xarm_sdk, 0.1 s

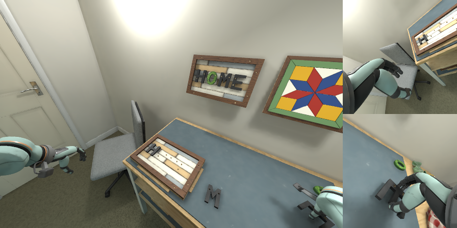R 299 -559 62, -1 0 -100, 27 -96 0, 43, tips 12 13 104, 18 69 106, 3 69 105. L 408 366 211, 1 1 -100, -98 18 -1, 41, tips 13 -12 105, 18 -66 105, 3 -66 106. Base. Head 0 27. Camera 127 -6 623, 84 0 -54, 0 -100 0
right.set_servo_cartesian([299.0, -558.8, 61.6, -179.7, 0.3, 15.7])
right.set_gripper_position(458)
right.move_thumb(12.0, 12.8, 104.4)
right.move_index(17.9, 68.6, 105.6)
right.move_middle(3.3, 69.1, 105.0)
left.set_servo_cartesian([408.3, 366.4, 210.7, -179.7, 0.6, -100.1])
left.set_gripper_position(437)
left.move_thumb(12.7, -12.4, 104.6)
left.move_index(18.0, -66.5, 105.5)
left.move_middle(3.2, -66.4, 105.7)
base.move(0.0, 0.0, 0.0)
head.move(-0.1, 27.2)

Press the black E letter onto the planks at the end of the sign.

right.set_servo_cartesian([302.2, -556.2, 62.3, -179.8, 0.5, 15.7])
right.set_gripper_position(301)
right.move_thumb(13.0, 26.4, 102.5)
right.move_index(17.8, 61.2, 105.2)
right.move_middle(3.4, 64.2, 104.2)
left.set_servo_cartesian([412.0, 369.3, 208.0, -179.9, 0.3, -100.1])
left.set_gripper_position(441)
left.move_index(17.9, -66.6, 105.5)
base.move(0.6, 0.6, 0.0)
head.move(0.0, 27.3)
